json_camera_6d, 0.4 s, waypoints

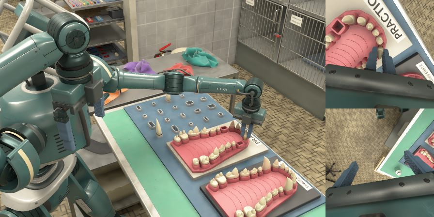R -163 39 711, 1 82 57, 35 -53 77, 110. L 326 99 1318, 0 82 57, 88 27 -40, 13. Base. Camera 910, -1 -82 -57
{"right": {"position": [-0.163, 0.039, 0.711], "rotation": [-0.937, -0.188, 0.294, 0.349, -0.534, 0.770], "gripper": 0.110}, "left": {"position": [0.326, 0.099, 1.318], "rotation": [0.483, -0.499, 0.720, 0.875, 0.272, -0.400], "gripper": 0.013}, "base": [0.000, 0.000, 0.000]}

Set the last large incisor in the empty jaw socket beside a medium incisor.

{"right": {"position": [-0.163, 0.039, 0.711], "rotation": [-0.937, -0.188, 0.294, 0.349, -0.534, 0.770], "gripper": 0.110}, "left": {"position": [0.326, 0.108, 1.325], "rotation": [0.486, -0.500, 0.717, 0.874, 0.270, -0.405], "gripper": 0.000}, "base": [-0.001, 0.000, 0.000]}
